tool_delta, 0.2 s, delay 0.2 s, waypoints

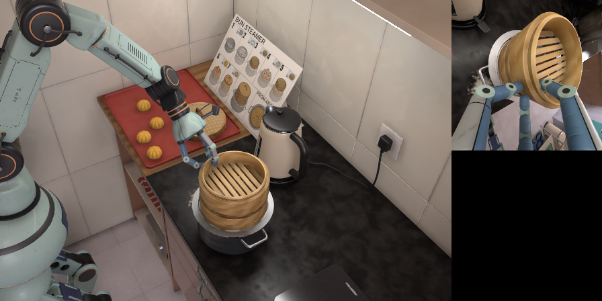R -48 951 921, 49 75 -44, -27 -35 -90, 20, tips 0 -16 144, 18 10 146, -16 5 143. Base. Camera 1159, 0 70 71, 100 0 0

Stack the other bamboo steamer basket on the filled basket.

R490492513500501500486t500502499i490494495m505501498 B500500500
